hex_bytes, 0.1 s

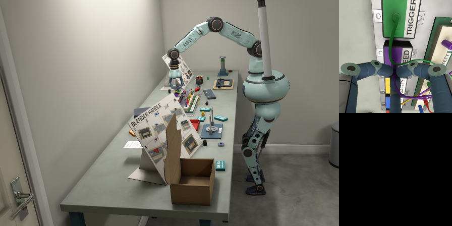R -11 688 2339, 0 100 -7, 78 -5 -63, 7, tips 0 -13 132, 9 6 132, -10 5 133. Base. Camera 1629, -3 34 94, 100 9 0

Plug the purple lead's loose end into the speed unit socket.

7EE80C821800800800FFF800800800800800800800800800800800800
